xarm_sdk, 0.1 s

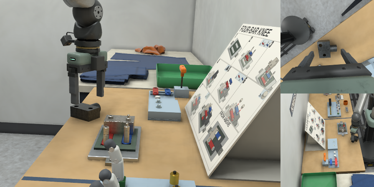R 369 -304 59, 0 0 -100, 86 -51 0, 92. Camera -444 -470 282, 97 3 -25, 4 -100 4
arm.set_servo_cartesian([368.6, -303.6, 58.6, -179.9, -0.1, 59.6])
arm.set_gripper_position(708)

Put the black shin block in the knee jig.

arm.set_servo_cartesian([369.0, -304.6, 51.6, -179.9, -0.1, 59.1])
